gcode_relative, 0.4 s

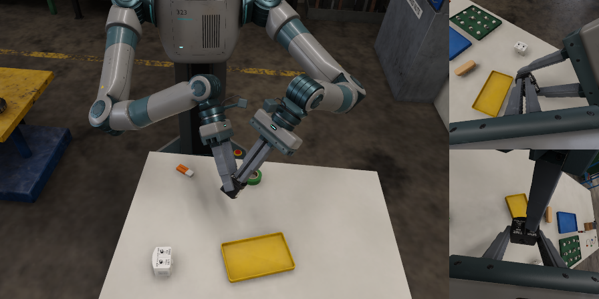R 724 81 163, 65 26 -71, 75 -34 57, 59. L 727 105 196, 33 -56 -76, -81 -59 9, 6. Camera 1311 9 888, -70 6 -71, 6 100 3

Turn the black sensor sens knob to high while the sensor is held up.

T1 G91 G1 X0.0 Y0.0 Z0.0 A0.0 B0.0 C0.0 S49.2
T2 G91 G1 X-0.2 Y-0.5 Z-0.9 A21.0 B-18.5 C-37.3 S0.4
